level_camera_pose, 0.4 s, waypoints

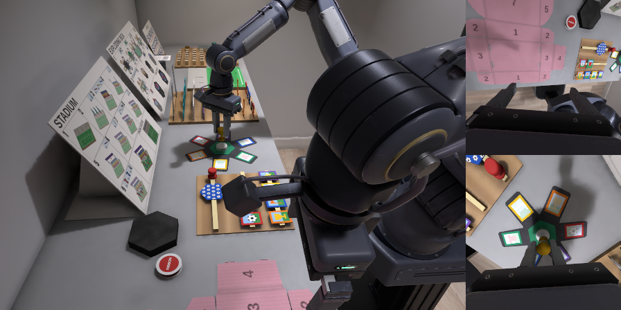R -29 499 862, 0 100 0, -82 0 57, 27. L 92 313 248, -1 97 26, -6 -26 96, 110. Base. Camera 567, 1 57 82, 100 -1 0
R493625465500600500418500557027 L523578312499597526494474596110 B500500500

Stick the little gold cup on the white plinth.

R493630465500600500418501557021 L523578312499597526495474596110 B500499500
